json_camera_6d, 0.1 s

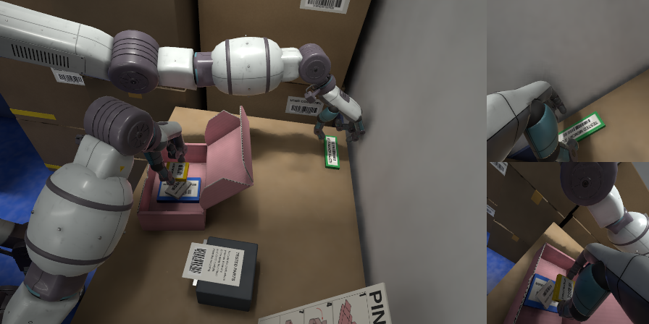R -167 12 743, 15 70 69, 23 -71 67, 33, tips 20 20 153, 22 91 155, 9 56 78. L 280 -73 919, -4 69 73, -99 -12 6, 39, tips 22 -17 145, 22 -99 146, 9 -54 93. Base. Camera 1415, 5 -67 -74
{"right": {"position": [-0.167, 0.012, 0.743], "rotation": [-0.961, -0.059, 0.270, 0.230, -0.709, 0.667], "gripper": 0.033, "thumb": [0.020, 0.020, 0.153], "index": [0.022, 0.091, 0.155], "middle": [0.009, 0.056, 0.078]}, "left": {"position": [0.280, -0.073, 0.919], "rotation": [-0.134, 0.717, -0.684, -0.990, -0.123, 0.065], "gripper": 0.039, "thumb": [0.022, -0.017, 0.145], "index": [0.022, -0.099, 0.146], "middle": [0.009, -0.054, 0.093]}, "base": [0.000, 0.000, 0.000]}

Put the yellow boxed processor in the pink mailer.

{"right": {"position": [-0.168, 0.022, 0.757], "rotation": [-0.963, -0.060, 0.264, 0.225, -0.719, 0.657], "gripper": 0.018, "thumb": [0.021, 0.038, 0.150], "index": [0.024, 0.076, 0.152], "middle": [0.009, 0.056, 0.078]}, "left": {"position": [0.280, -0.072, 0.918], "rotation": [-0.134, 0.718, -0.683, -0.990, -0.125, 0.063], "gripper": 0.040, "thumb": [0.022, -0.017, 0.145], "index": [0.021, -0.100, 0.146], "middle": [0.009, -0.054, 0.093]}, "base": [0.000, 0.000, 0.000]}
